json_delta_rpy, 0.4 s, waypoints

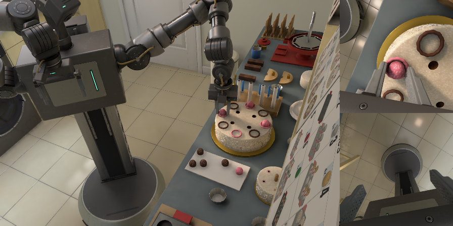R 317 0 1201, 0 0 -100, 0 -100 0, 110. L 277 555 941, 0 0 -100, 43 90 0, 33. Base. Camera 1135 226 1758, -74 10 -66, 22 97 -10

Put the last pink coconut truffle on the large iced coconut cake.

{"right": {"position": {"x": 0.0, "y": -0.2, "z": 0.0}}, "left": {"position": {"x": 9.1, "y": -1.0, "z": 35.3}, "rotation": {"roll": 0.1, "pitch": 0.0, "yaw": 0.0}}}
